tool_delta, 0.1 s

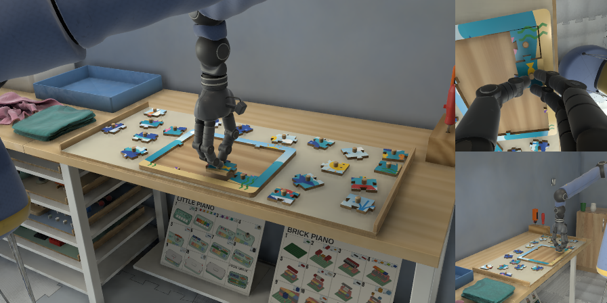R -42 504 1029, 0 100 -1, -67 0 -74, 1, tips 0 -12 176, 15 14 178, -15 9 177. Camera 570, -2 43 90, 100 4 0

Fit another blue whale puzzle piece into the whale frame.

R499498505500500500499t500503499i500495498m500500500
